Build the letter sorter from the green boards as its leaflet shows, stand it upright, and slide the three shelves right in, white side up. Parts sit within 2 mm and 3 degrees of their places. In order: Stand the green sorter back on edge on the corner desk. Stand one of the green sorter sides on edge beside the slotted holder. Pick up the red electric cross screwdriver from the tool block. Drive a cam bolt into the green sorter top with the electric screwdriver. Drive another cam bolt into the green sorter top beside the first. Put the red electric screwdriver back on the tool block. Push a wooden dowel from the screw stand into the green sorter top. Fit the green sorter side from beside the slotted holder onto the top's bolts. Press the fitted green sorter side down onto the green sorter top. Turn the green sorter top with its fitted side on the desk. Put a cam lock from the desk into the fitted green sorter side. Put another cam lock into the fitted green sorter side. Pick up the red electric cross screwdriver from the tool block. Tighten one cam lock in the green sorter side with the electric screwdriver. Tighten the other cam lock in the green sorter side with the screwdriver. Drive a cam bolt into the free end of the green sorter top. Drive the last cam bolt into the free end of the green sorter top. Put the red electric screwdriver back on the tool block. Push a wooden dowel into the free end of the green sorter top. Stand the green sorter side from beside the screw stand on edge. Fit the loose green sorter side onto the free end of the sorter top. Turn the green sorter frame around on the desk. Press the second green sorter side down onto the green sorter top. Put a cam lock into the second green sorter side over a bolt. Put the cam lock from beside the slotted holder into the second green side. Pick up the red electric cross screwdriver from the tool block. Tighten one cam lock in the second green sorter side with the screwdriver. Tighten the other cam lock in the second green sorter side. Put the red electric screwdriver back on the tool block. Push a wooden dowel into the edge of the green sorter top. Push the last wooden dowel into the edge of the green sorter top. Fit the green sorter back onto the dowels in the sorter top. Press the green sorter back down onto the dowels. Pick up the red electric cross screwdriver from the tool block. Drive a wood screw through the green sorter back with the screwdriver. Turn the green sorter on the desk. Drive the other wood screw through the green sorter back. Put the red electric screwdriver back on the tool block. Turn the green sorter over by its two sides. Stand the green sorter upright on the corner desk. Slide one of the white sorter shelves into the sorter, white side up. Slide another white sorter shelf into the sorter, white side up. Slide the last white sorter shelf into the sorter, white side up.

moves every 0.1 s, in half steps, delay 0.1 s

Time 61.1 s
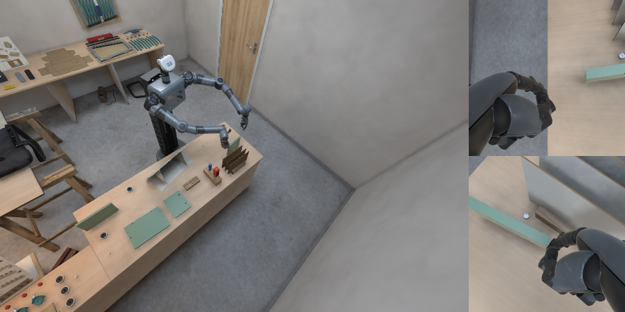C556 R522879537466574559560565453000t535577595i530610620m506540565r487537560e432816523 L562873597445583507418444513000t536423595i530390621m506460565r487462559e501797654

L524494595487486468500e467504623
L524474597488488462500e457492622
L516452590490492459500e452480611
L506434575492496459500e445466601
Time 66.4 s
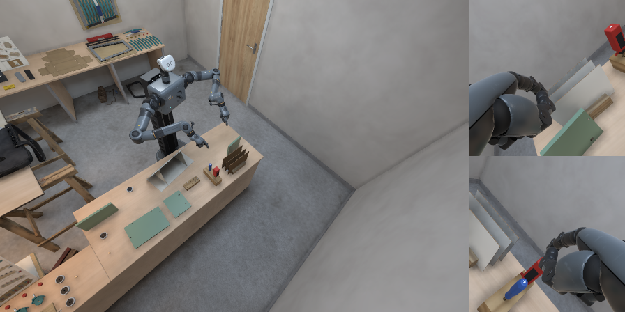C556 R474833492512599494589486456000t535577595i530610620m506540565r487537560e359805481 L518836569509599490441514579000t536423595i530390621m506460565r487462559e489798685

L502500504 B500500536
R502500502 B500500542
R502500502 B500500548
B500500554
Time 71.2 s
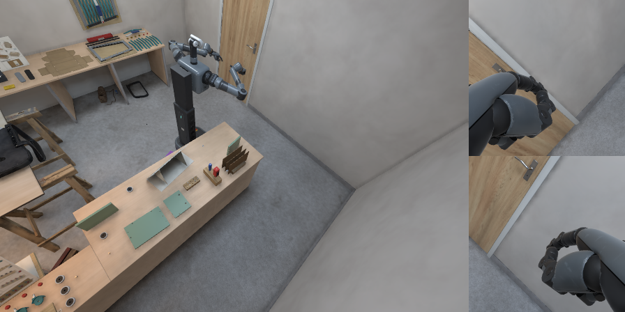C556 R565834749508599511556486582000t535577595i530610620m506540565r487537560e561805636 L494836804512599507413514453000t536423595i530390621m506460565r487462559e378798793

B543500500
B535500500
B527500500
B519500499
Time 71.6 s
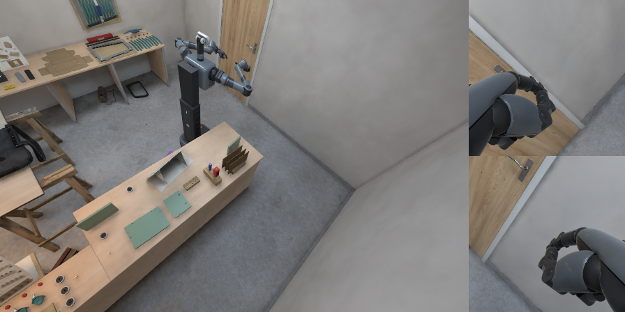C556 R575834762508599511556487582000t535577595i530610620m506540565r487537560e570805646 L505836817512599507413513453000t536423595i530390621m506460565r487462559e386798804

B509500499
B504500498
B505500494
B510500487
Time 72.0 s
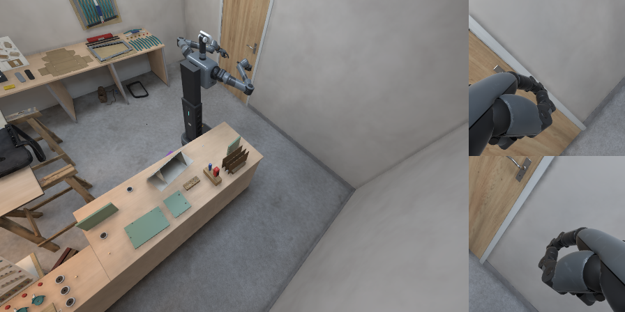C556 R579833765508599511556486581000t535577595i530610620m506540565r487537560e573805650 L508835821512599507413514453000t536423595i530390621m506460565r487462559e391798809

B515500480
L508504505 B521499473
R506504503 B526499467
L504500498500502500500 B531499462
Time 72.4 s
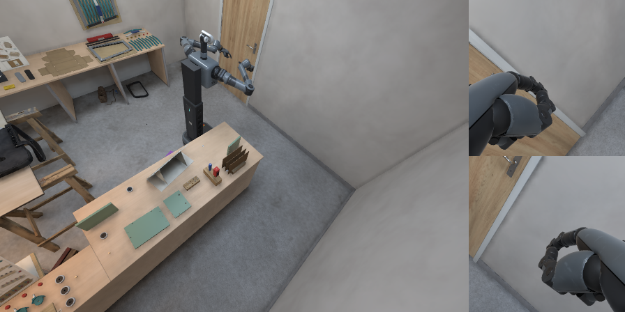C556 R586833763509599511561486578000t535577595i530610620m506540565r487537560e575805648 L519835822512599507410514458000t536423595i530390621m506460565r487462559e401798816

L502500498 B535499458
R500498498 B540498450
B544498445
B549497441
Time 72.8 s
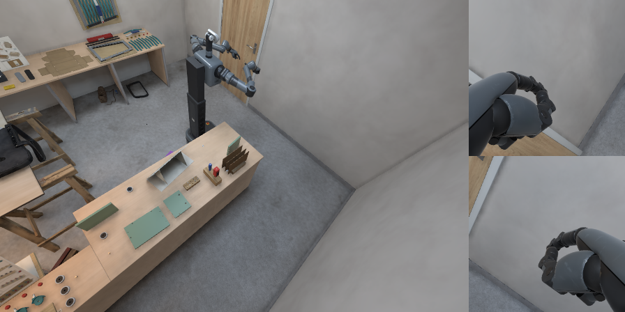C556 R608833753511599509572486568000t535577595i530610620m506540565r487537560e579805641 L551835822514599504405514473000t536423595i530390621m506460565r487462559e438798837

B552497437
R504502498 L504500498 B555496432
B558496430
B560496427
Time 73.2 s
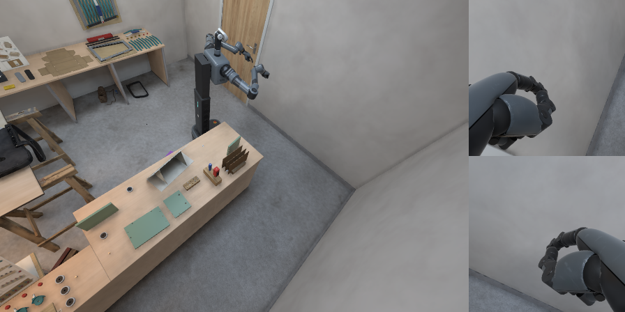C556 R634833737512599507584486552000t535577595i530610620m506540565r487537560e584805632 L592835816514599502401514493000t536423595i530390621m506460565r487462559e486798853

B562496425
B564495422
R500500496 B566495419
L500500496 B568494418
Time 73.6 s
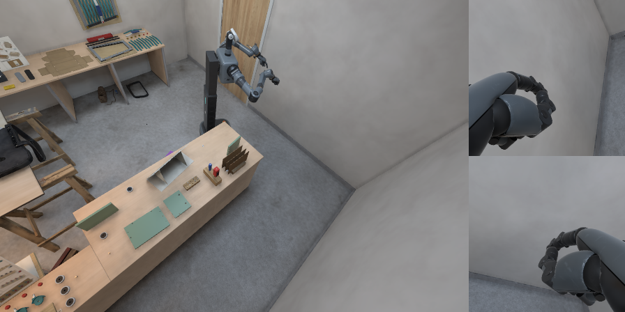C556 R660833711513599504594486531000t535577595i530610620m506540565r487537560e586804621 L638835798514599498402514516000t536423595i530390621m506460565r487462559e545798859

B568494418
B568494419
B567495420
B567494419
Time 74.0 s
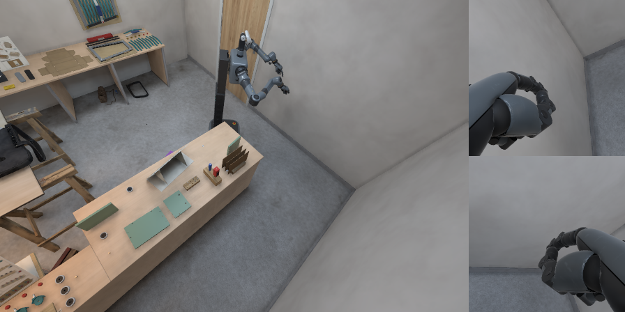C556 R681833676514599500599486506000t535577595i530610620m506540565r487537560e586804609 L682836766513599495410514540000t536423595i530390621m506460565r487462559e606798850

B566494419
B565495421
B563495426
B561495427
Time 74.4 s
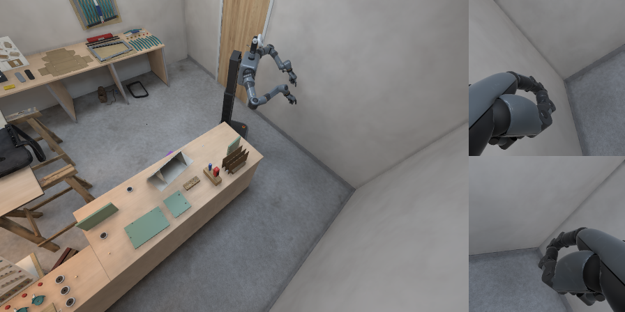C556 R690833644513599497598486484000t535577595i530610620m506540565r487537560e583804600 L711836731512599492421514559000t536423595i530390621m506460565r487462559e649798833

R496498502 L496496500500500500500 B559495429
L496498500 B555496434
B551496439
B548497443
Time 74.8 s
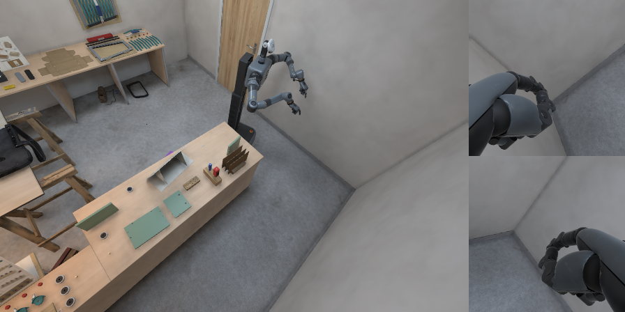C556 R693833610512599494592486462000t535577595i530610620m506540565r487537560e579804591 L732836690509599490436514575000t536423595i530390621m506460565r487462559e695798803

B545497448
L498498502 B540497453
B536498458
R498498502 B531498466
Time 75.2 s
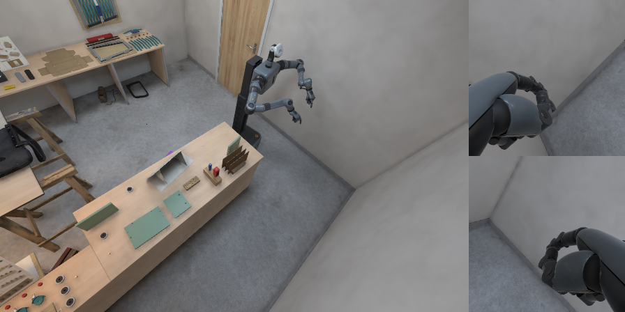C556 R688833580511599492583486445000t535577595i530610620m506540565r487537560e572804583 L742836651507599488452514587000t536423595i530390621m506460565r487462559e730798767

L498498504 B526499473
R500498504 B521499478
B517499484
R500498504 L499498506 B511499489
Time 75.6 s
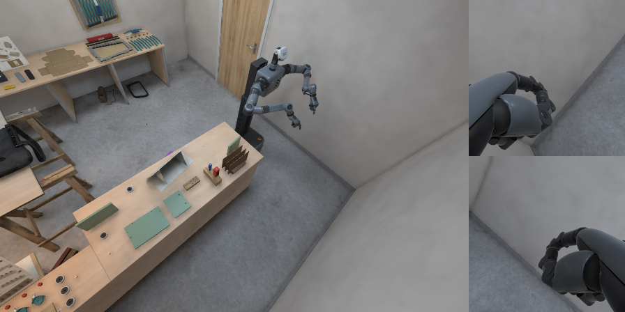C556 R685833568511599491578486439000t535577595i530610620m506540565r487537560e570805581 L745836634506599488459514590000t536423595i530390621m506460565r487462559e740798753

L500498504 B506499494
B503499498
B507499498
B516499498
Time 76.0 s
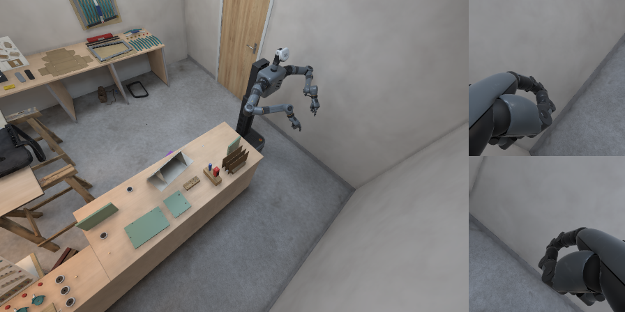C556 R685833564510599491577486437000t535577595i530610620m506540565r487537560e571805579 L746835630506599488461514591000t536423595i530390621m506460565r487462559e744798747

B526499500
B534500506
B542500509
B549500509
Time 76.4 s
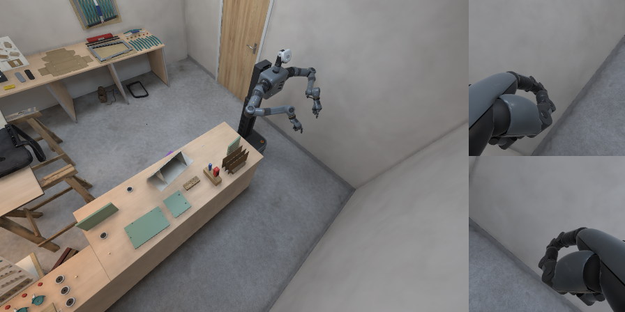C556 R691833554510599491575486436000t535577595i530610620m506540565r487537560e579805569 L753835618506599487463514592000t536423595i530390621m506460565r487462559e755798735

B554501508
B559501508
B563501506
B566502504
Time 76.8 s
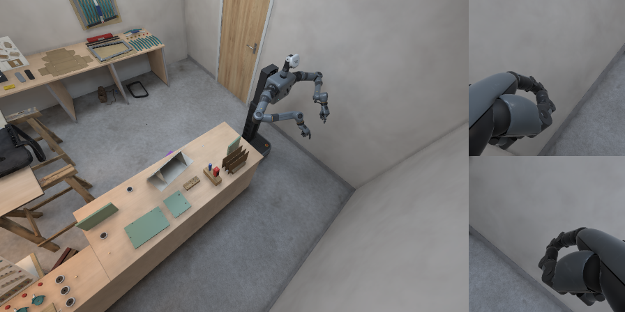C556 R706833540510599491576486436000t535577595i530610620m506540565r487537560e593805556 L768835604506599487462514592000t536423595i530390621m506460565r487462559e768798723

B566502504
B566502503
B565502501
B561502500
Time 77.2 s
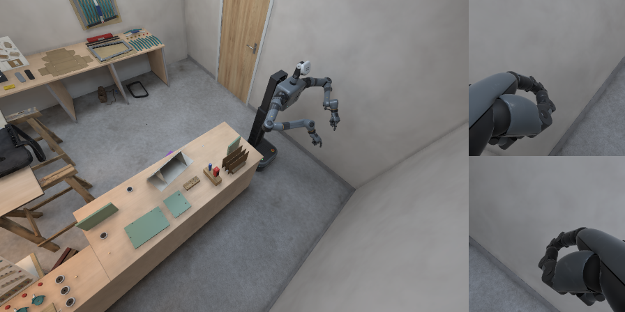C556 R728833519510599491576486436000t535577595i530610620m506540565r487537560e614805535 L790836584506599488462514591000t536423595i530390621m506460565r487462559e788798703

B557501498
B553501497
B546501497
B539501497
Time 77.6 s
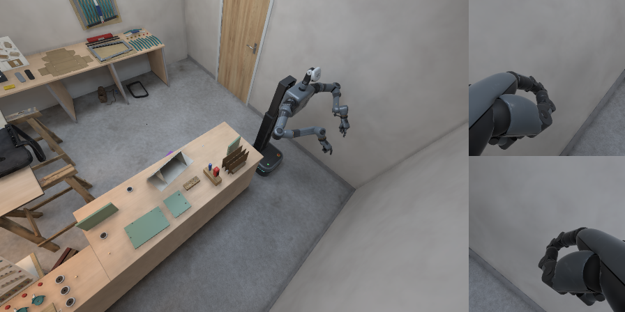C556 R747833501510599491576486437000t535577595i530610620m506540565r487537560e632805517 L808836566506599488461514591000t536423595i530390621m506460565r487462559e806798685

R498498504 B531501497
B522501497
B513501498
B505501498
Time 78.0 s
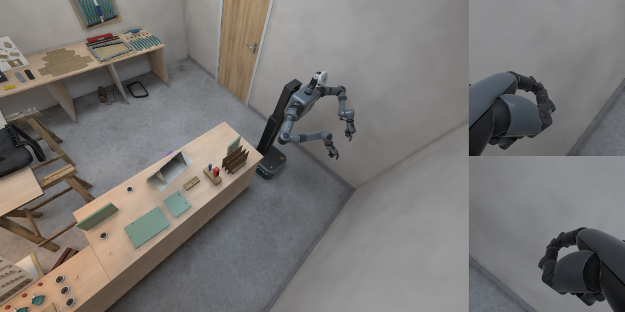C556 R757834490510599491576487436000t535577595i530610620m506540565r487537560e643805506 L819836555506599488462513591000t536423595i530390621m506460565r487462559e817798674

B503501495
B507501489
B514501482
B520501474
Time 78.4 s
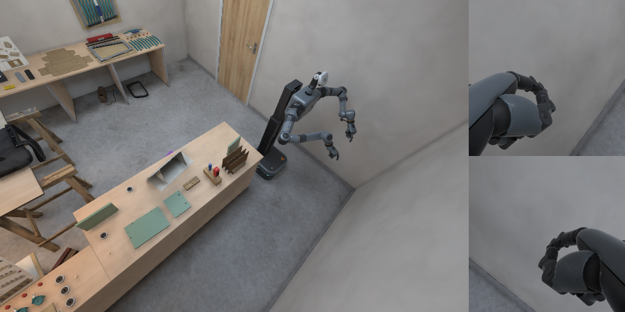C556 R755833488510599490575486435000t535577595i530610620m506540565r487537560e642805505 L818835551506599487464514592000t536423595i530390621m506460565r487462559e821798668

B525500465
R500502496 L501502494 B529500457
R496500500 B534499450
B539498444
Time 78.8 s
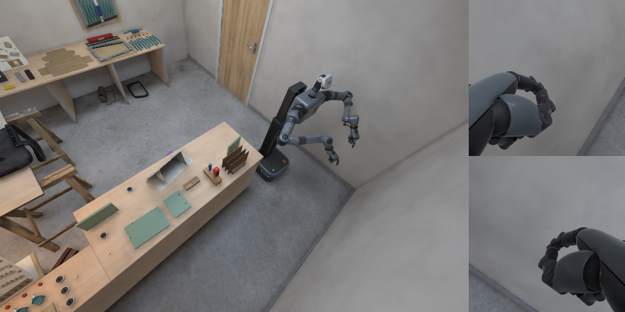C556 R751833474509599490568486428000t535577595i530610620m506540565r487537560e638805502 L819836531504599487472514595000t536423595i530390621m506460565r487462559e833798645

R498502496 B543498439
L501502494 B547497435
B551497430
R498500498 B554496426
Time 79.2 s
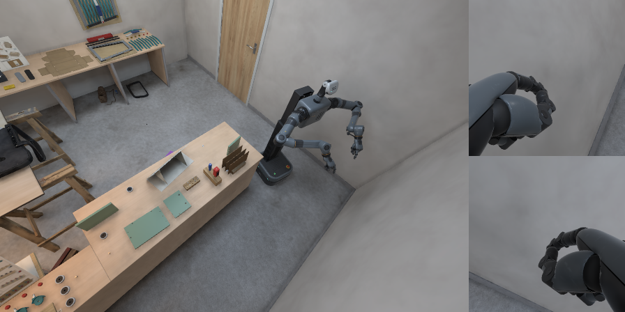C556 R738833454507599488557486419000t535577595i530610620m506540565r487537560e632805500 L814835501502599486487514598000t536423595i530390621m506460565r487462559e844798615

B557495423
R496500500 B560495419
L496500498 B562494420
B563494418
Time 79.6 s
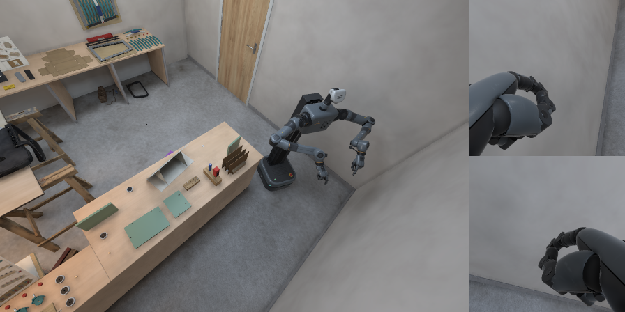C556 R710833427504599487534486407000t535577595i530610620m506540565r487537560e618805498 L796835452499599486513514598000t536423595i530390621m506460565r487462559e854798548

B564494417
B566494418
B566494418
B565494419
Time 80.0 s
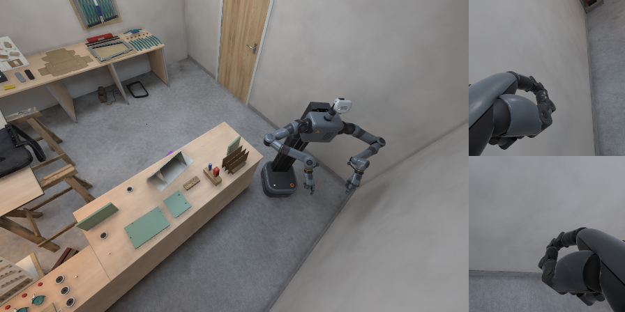C556 R681833409501599486512486402000t535577595i530610620m506540565r487537560e608805499 L770836414496599487534514593000t536423595i530390621m506460565r487462559e850798502

B565494420
B564494422
B562494424
B561495426
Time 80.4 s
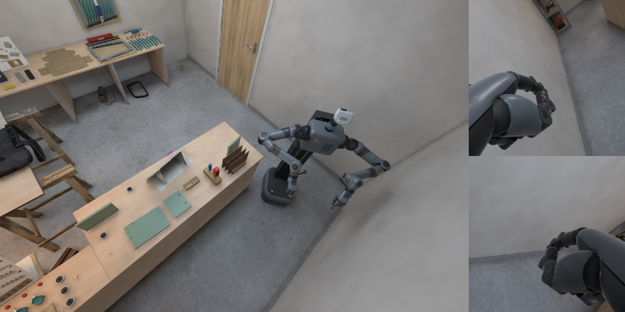C556 R644833397498599487487486402000t535577595i530610620m506540565r487537560e597805502 L732836379492599489557514581000t536423595i530390621m506460565r487462559e831798444

B558495429
B555495432
B552496435
B549496442
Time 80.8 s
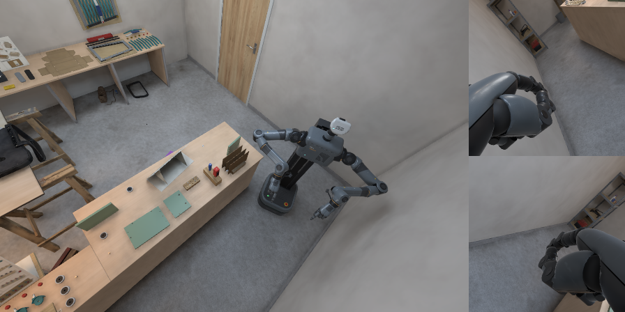C556 R609833394495599488464486408000t535577595i530610620m506540565r487537560e587805508 L690836357490599491574514566000t536423595i530390621m506460565r487462559e802798397

B545496445
B540497451
R502498502 L502498502 B536497459
B532498465
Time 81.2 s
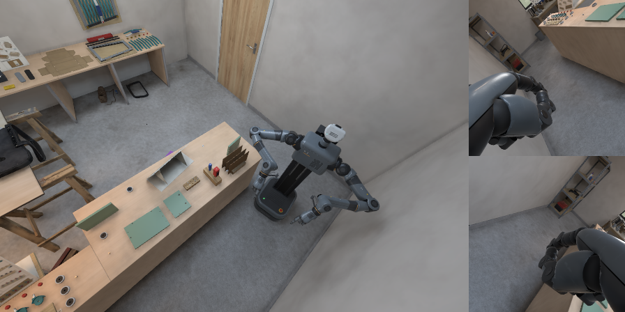C556 R581834398493599489448486416000t535577595i530610620m506540565r487537560e581805514 L654836347489599493585513551000t536423595i530390621m506460565r487462559e772798366

L504498500 B527498471
B522499479
R502498500 B517499486
R504498498 L506498503 B511499491
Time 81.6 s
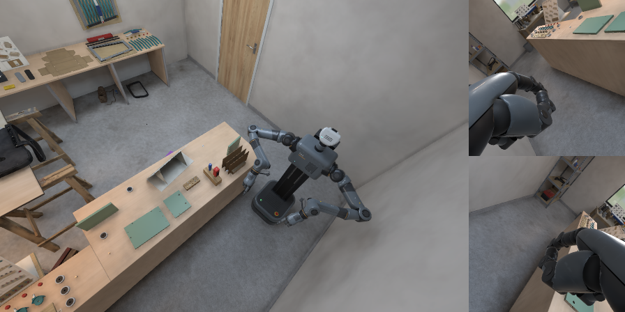C556 R565833403491599489439486422000t535577595i530610620m506540565r487537560e577805518 L632836343488599494590514541000t536423595i530390621m506460565r487462559e751798349

L506498501 B506499495
hold
hold
hold
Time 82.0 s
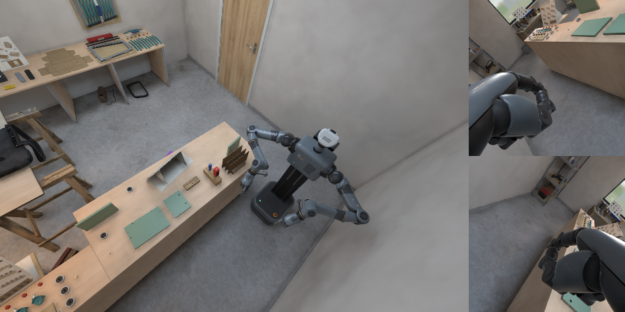C556 R562833402491599490438486423000t535577595i530610620m506540565r487537560e576805517 L628835342488599494591514540000t536423595i530390621m506460565r487462559e747798346

hold
hold
hold
hold
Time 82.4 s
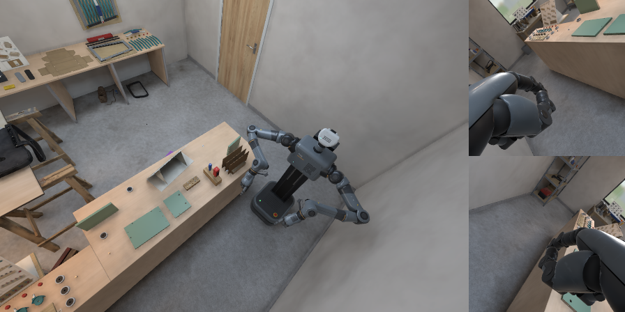C556 R562833403491599490438486423000t535577595i530610620m506540565r487537560e576805517 L628835342488599494591514540000t536423595i530390621m506460565r487462559e747798346

hold
hold
hold
B501500500
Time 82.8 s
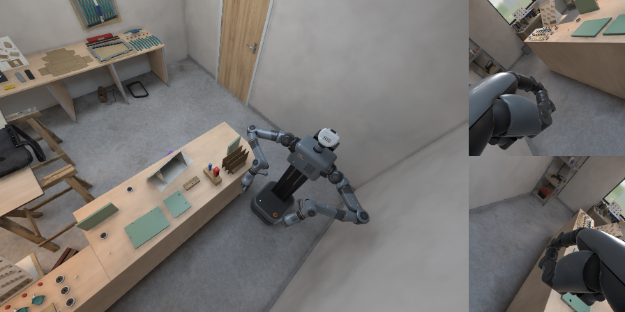C556 R562833403491599490438486423000t535577595i530610620m506540565r487537560e576805517 L628835342488599494591514540000t536423595i530390621m506460565r487462559e747798346

B503500500
B507500501
B512500501
B516500502
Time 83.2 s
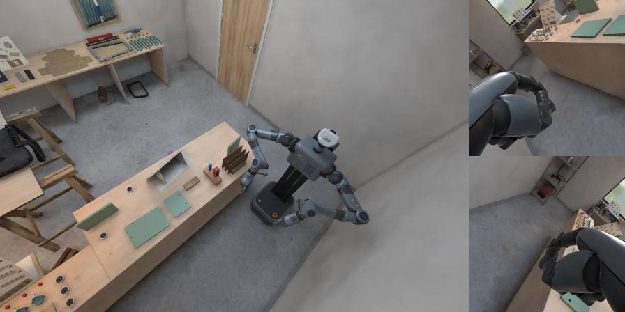C556 R560833403491599489437486423000t535577595i530610620m506540565r487537560e574805516 L626835342487599494591514539000t536423595i530390621m506460565r487462559e743798344

B520500504
B523500506
B527501506
B531501506
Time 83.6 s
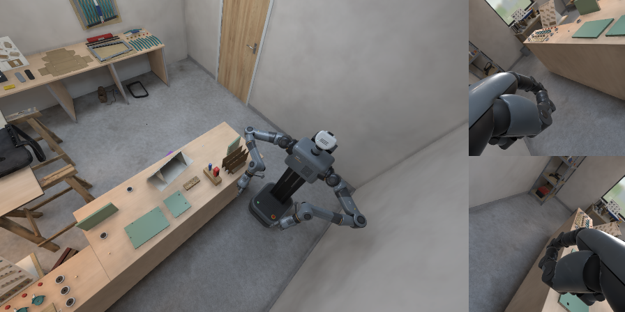C556 R554833398491599490437486424000t535577595i530610620m506540565r487537560e570805512 L619835336488599494591514539000t536423595i530390621m506460565r487462559e738798338

B535501506
B539501505
B542501504
B545501503
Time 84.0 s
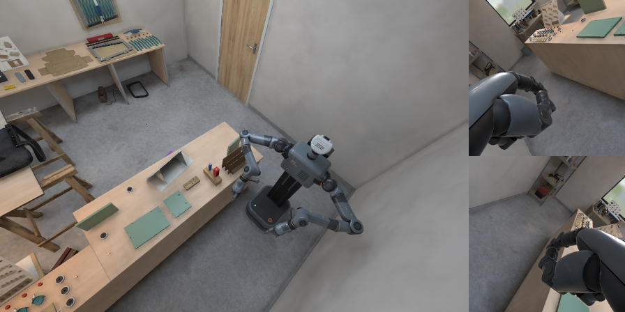C556 R544833387491599490437486424000t535577595i530610620m506540565r487537560e559805501 L609835325487599494591514539000t536423595i530390621m506460565r487462559e727798328

B548501502
B552501501
B554501501
B557501500
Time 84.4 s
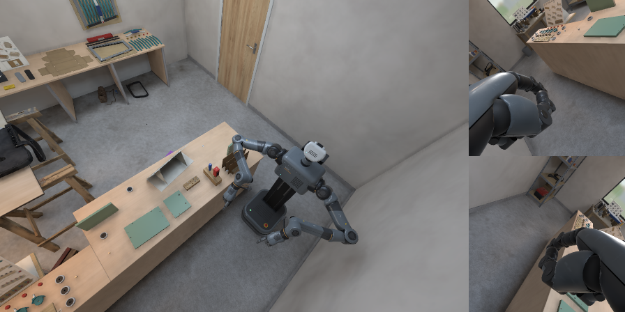C556 R529833372491599490437486424000t535577595i530610620m506540565r487537560e544805486 L594835310487599494591514539000t536423595i530390621m506460565r487462559e713798313

B560501499
B562501498
B564501497
B565501496
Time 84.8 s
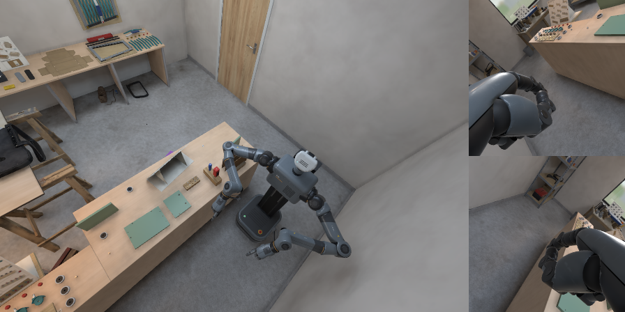C556 R510833353491599490437486424000t535577595i530610620m506540565r487537560e525805467 L576835291487599494591514539000t536423595i530390621m506460565r487462559e694798294

B568501496
B569501496
B570500496
B571500495
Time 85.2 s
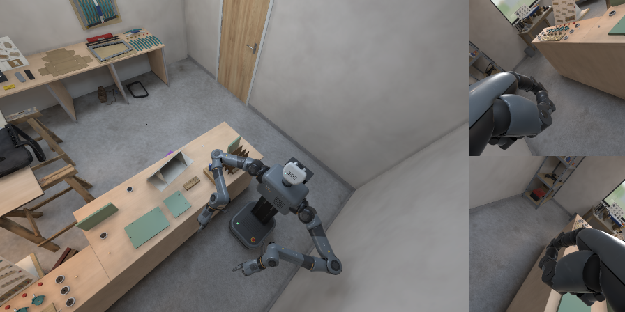C556 R486833329491599490437486424000t535577595i530610620m506540565r487537560e499805441 L551835268488599494591514539000t536423595i530390621m506460565r487462559e667798267

B573500496
B573500498
B572500498
B573500498
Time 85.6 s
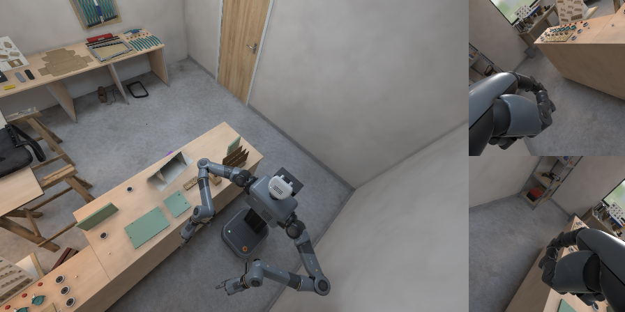C556 R466833311491599490436486424000t535577595i530610620m506540565r487537560e483805425 L530835249488599494592514538000t536423595i530390621m506460565r487462559e649798250

B573500498
B573500498
B572500498
B571500498
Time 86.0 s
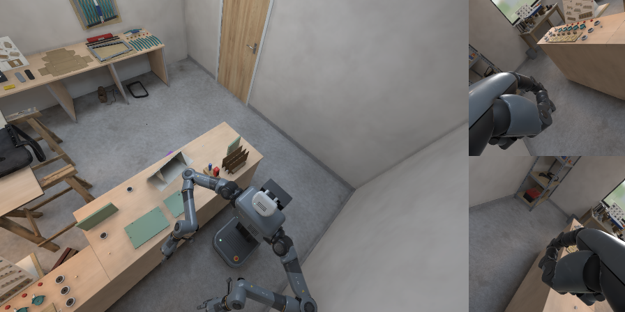C556 R440833286491599490436486425000t535577595i530610620m506540565r487537560e454805397 L504836224487599494592514537000t536423595i530390621m506460565r487462559e620798221

B571500498
B569500498
B568500498
B566500498
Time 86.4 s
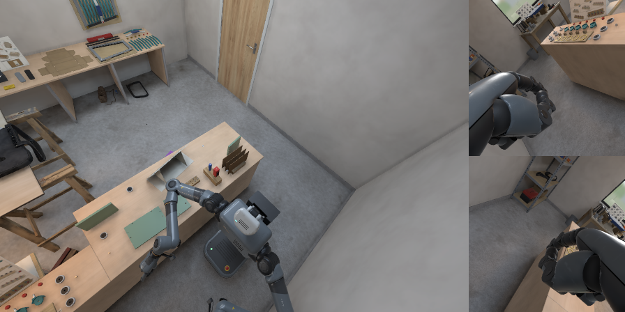C556 R417833265491599490435486425000t535577595i530610620m506540565r487537560e432805377 L481835203487599494592514537000t536423595i530390621m506460565r487462559e597798200

B564500498
B562500498
B559500498
B556500498
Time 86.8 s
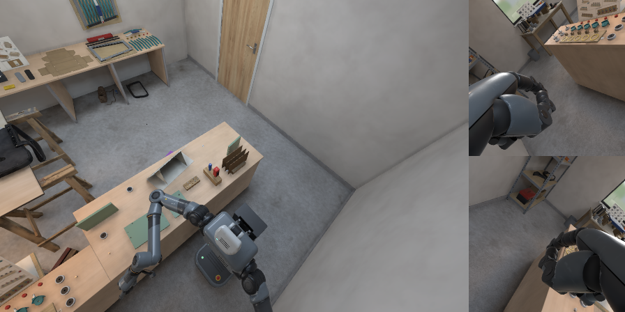C556 R399833249491599490435486425000t535577595i530610620m506540565r487537560e417805362 L462836186487599495592514536000t536423595i530390621m506460565r487462559e581798185

B554500498
B551500498
B549500499
B545500499
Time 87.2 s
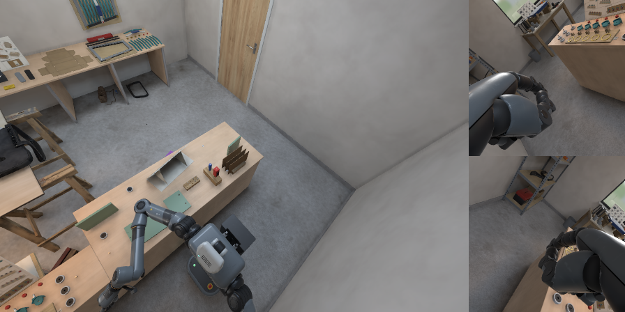C556 R381833233491599490434486426000t535577595i530610620m506540565r487537560e400805347 L444836169487599495592514536000t536423595i530390621m506460565r487462559e563798168

B542500499
B539500499
B534500499
B531500499
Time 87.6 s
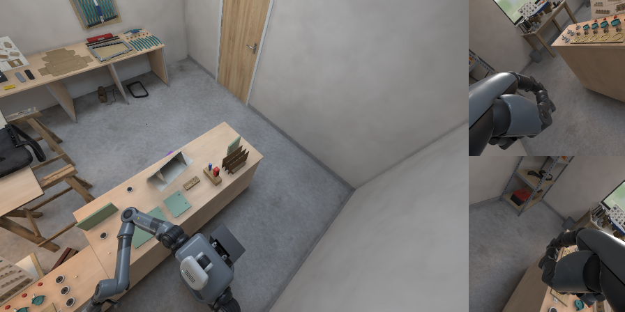C556 R366833219491599490434486426000t535577595i530610620m506540565r487537560e384805332 L429836155487599495593514535000t536423595i530390621m506460565r487462559e546798152

B527500499
B523500500
B520500500
B516500500
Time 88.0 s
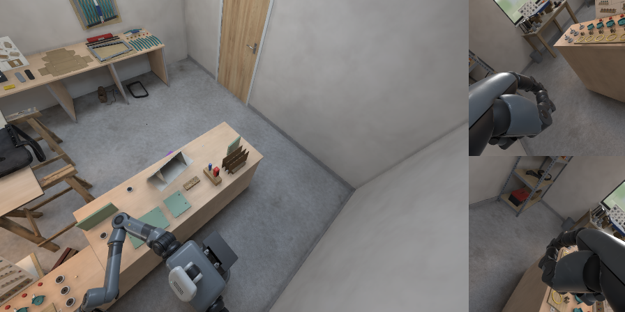C556 R358833212491599490434486426000t535577595i530610620m506540565r487537560e378805326 L421836148487599495593514535000t536423595i530390621m506460565r487462559e540798146

B511500500
B507500500
hold
B501500499
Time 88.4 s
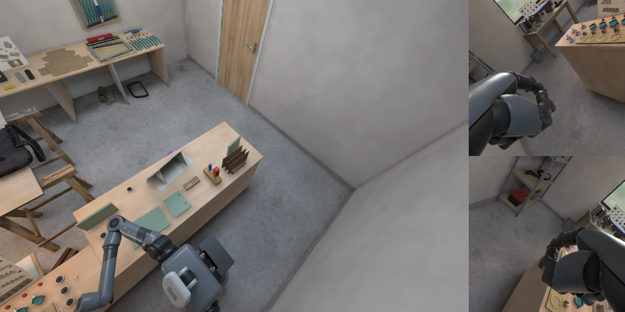C556 R354833209491599490434486426000t535577595i530610620m506540565r487537560e374805322 L416836145487599495593514535000t536423595i530390621m506460565r487462559e536798143

B500500494
B500500487
B500500479
R498500502 L498500502 B500500473
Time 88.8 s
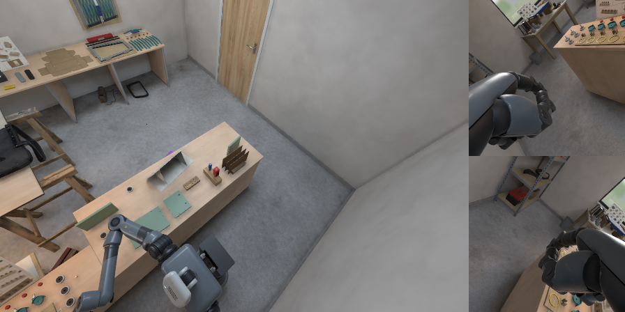C556 R353833212490599490432486428000t535577595i530610620m506540565r487537560e376805326 L414835147487599495593514533000t536423595i530390621m506460565r487462559e531798141

B500500467
B500500462
R500500502 B500500457
R500500502 B500500452
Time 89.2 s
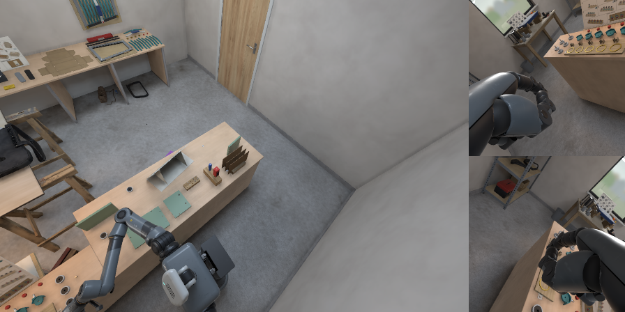C556 R348833225489599491426486434000t535577595i530610620m506540565r487537560e381805335 L403835154487599496596514524000t536423595i530390621m506460565r487462559e521798138

L498500502 B500500447
R500500502 B500500442
B500500438
B500500434
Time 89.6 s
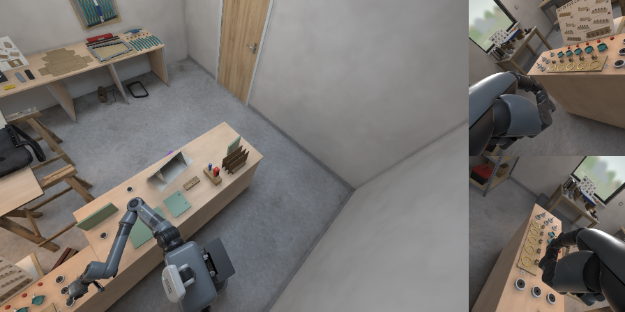C556 R343833252488599493415486449000t535577595i530610620m506540565r487537560e398805357 L384836173486599499599514506000t536423595i530390621m506460565r487462559e494798135

B500500430
B500500427
B500500423
R502500502 L500498502 B500500420
